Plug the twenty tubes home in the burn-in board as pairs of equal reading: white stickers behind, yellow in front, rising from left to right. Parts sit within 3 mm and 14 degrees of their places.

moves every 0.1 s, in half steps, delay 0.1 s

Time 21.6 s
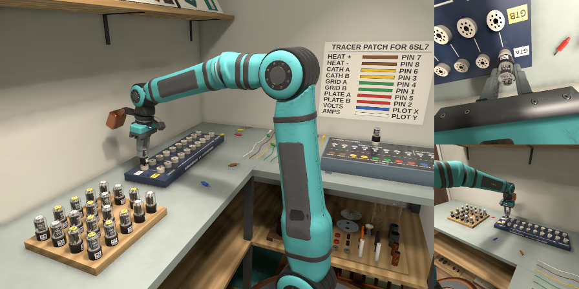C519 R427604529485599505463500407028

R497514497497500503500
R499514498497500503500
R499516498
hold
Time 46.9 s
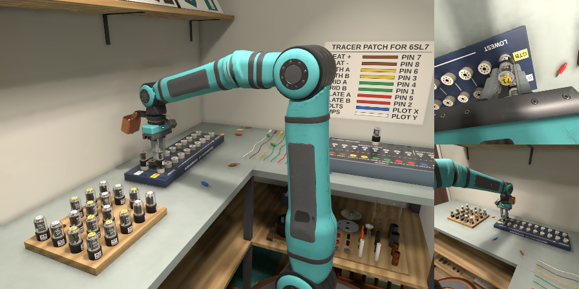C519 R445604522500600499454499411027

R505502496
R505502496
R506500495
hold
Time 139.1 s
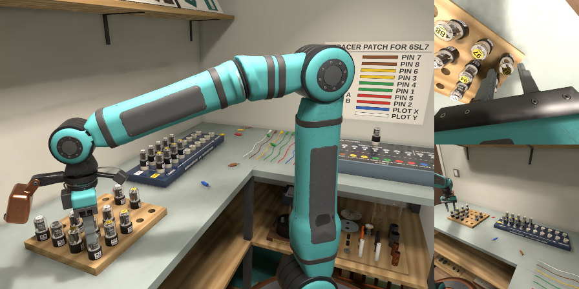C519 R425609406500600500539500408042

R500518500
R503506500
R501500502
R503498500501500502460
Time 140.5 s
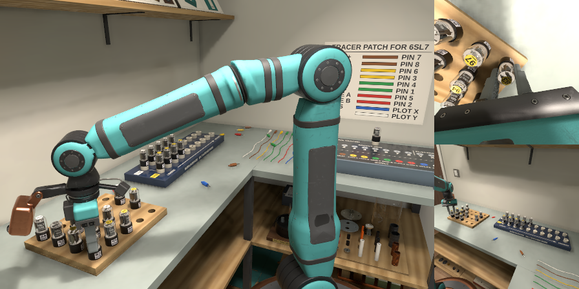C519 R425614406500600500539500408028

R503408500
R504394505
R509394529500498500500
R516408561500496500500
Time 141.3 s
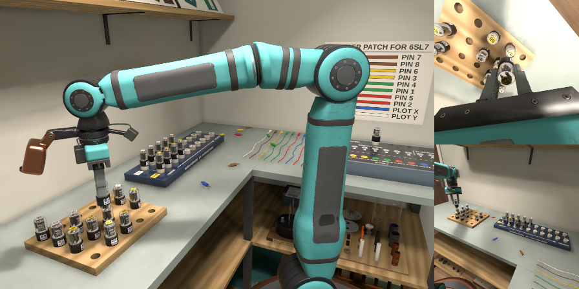C519 R430587424499600499544499410028

R531498627503494500500
R533498626503492500500
R533500626503492500500
R533500626502492499500
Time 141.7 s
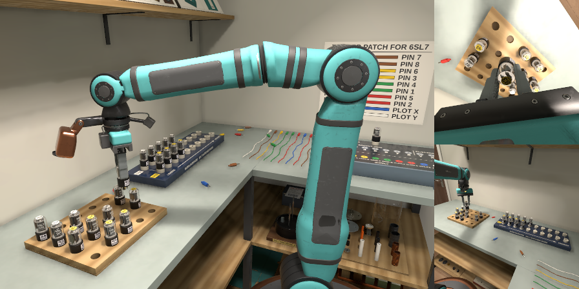C519 R435587448500600499548500412028

R533500626502494499500
R533500626503494500500
R531500627503492500500
R531500627503492500500
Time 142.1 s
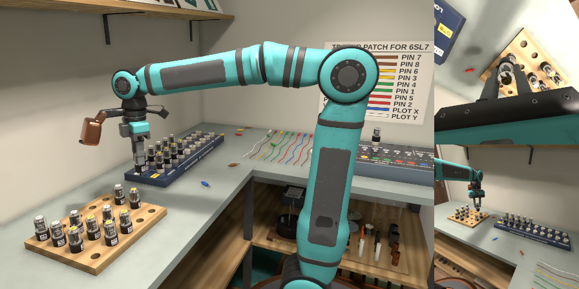C519 R441587471499600499552500414028

R533500626502492499500
R531500624502492499500
R533500626502494499500
R533498626503494500500
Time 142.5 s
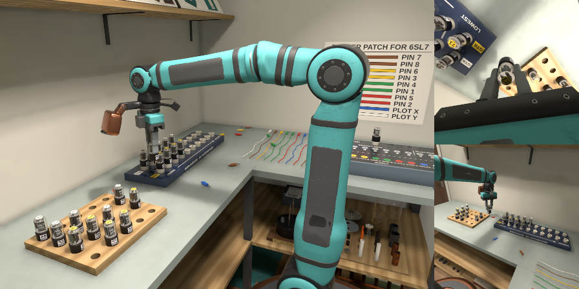C519 R447587495499600499556499417028

R533498626503492500500
R531500624504492499500
R530500625503492497500
R530500625502494499500
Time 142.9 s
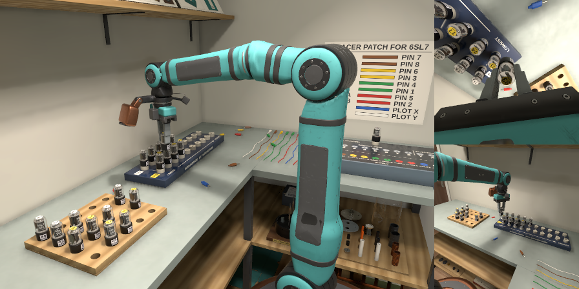C519 R452587519499600500560500420028

R533500626502492499500
R533500626502492499500
R531500624503492500500
R530500625503494500500
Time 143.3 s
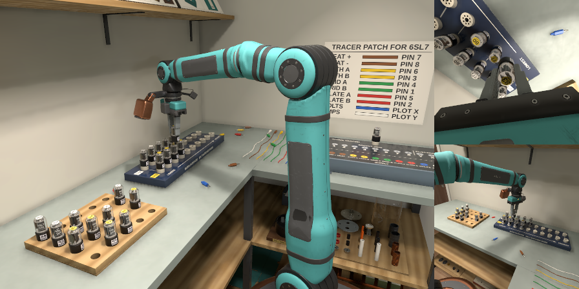C519 R458587543500600499564500423028

R531500624502494499500
R530500617502494499500
R521500582502494499500
R511498543
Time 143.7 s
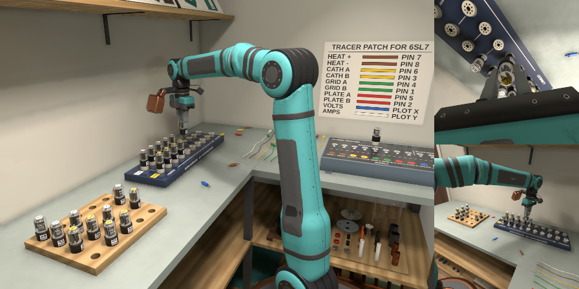C519 R464587566499600499567500426028

R505498514
hold
R502498499
hold
hold
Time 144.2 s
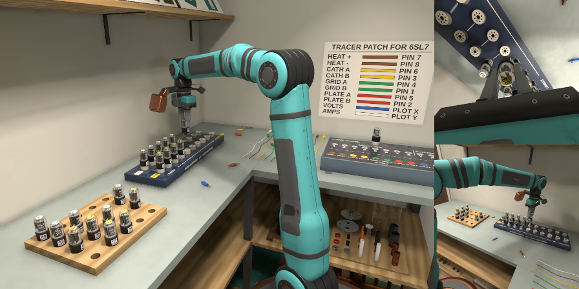C519 R464587570500600500568500427028

hold
hold
R502496496
hold
hold
R500498497
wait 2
R504528502
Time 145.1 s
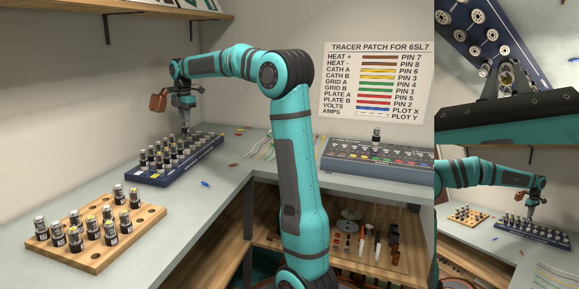C519 R464587569500600500568500427028

R504558505
R504574507
R501566504
R501550502
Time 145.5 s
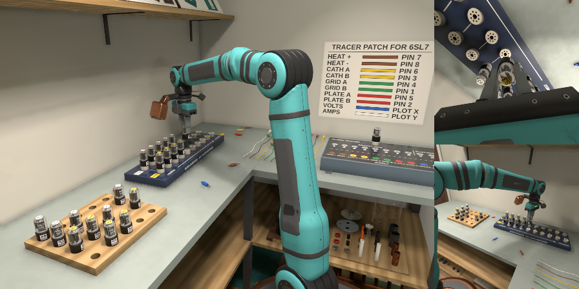C519 R464596570500600500568500427028

R502534499
R504518502
R508508503
hold
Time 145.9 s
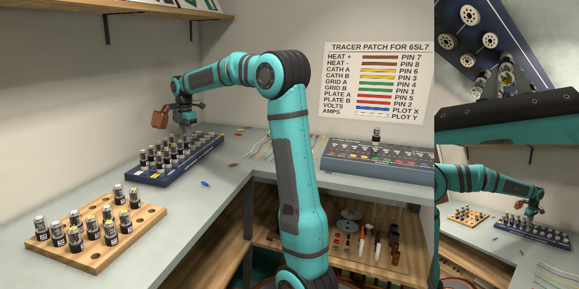C519 R464604571500600500568500427028

R504504502
hold
hold
hold
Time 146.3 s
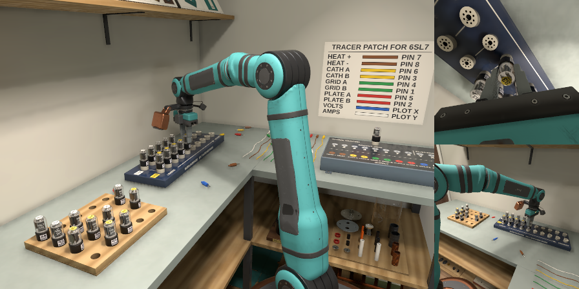C519 R465605571500600499568500427028

R502508499
R499518496
R499524496
R500520497
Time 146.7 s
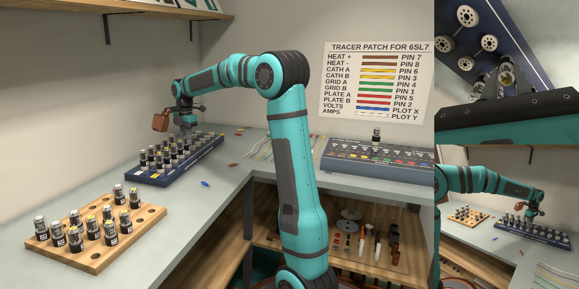C519 R465608571500600500568500427028

hold
hold
R500506497
R500496497
R500494497
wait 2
R500496497500500500510
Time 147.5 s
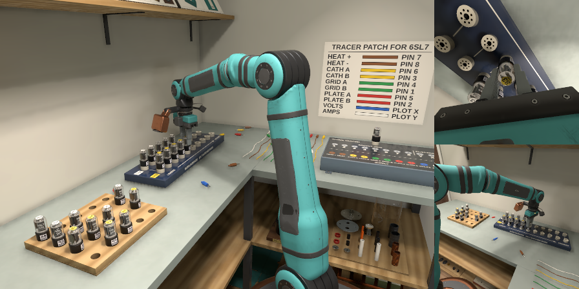C519 R465608571500600500568500427028

R500496497500500500514
hold
R503494497
R503476497
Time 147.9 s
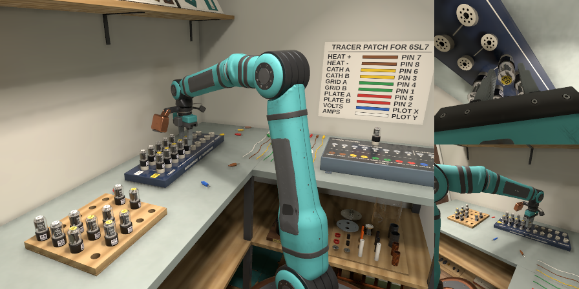C519 R465608571500600500568500427042

R502454499
R502430499
R499424490
R483442456
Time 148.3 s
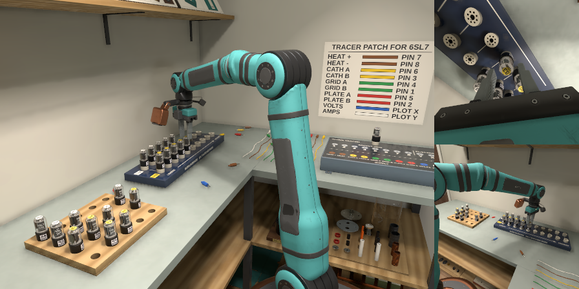C519 R465599571500600500568500427042

R466472418
R455490391
R454496386
R454498386
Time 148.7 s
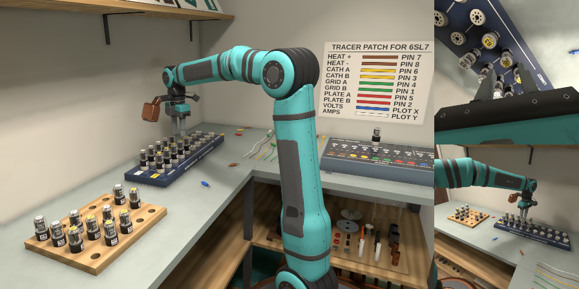C519 R458593556500600500568500427042

R454498386498502501500
R453498385
R453498385
R453498385
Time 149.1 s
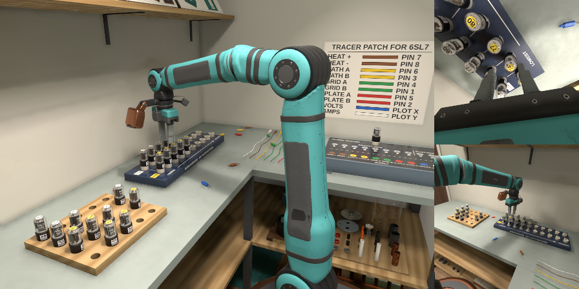C519 R449593534500600500567500426042

R454498386
R452498388
R451498386
R453498385
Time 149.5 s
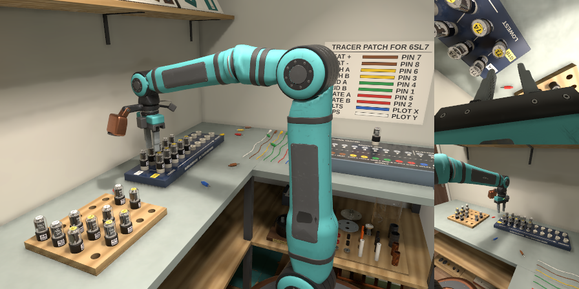C519 R440593513500600500567500426042

R453500385
R453500385
R451498386498502501500
R451498386
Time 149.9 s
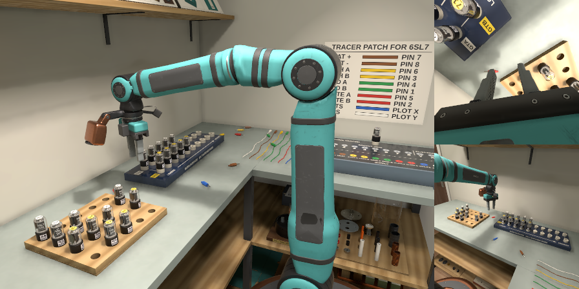C519 R430594492500600501567500426042

R452498388
R454500386
R454500386
R451506386
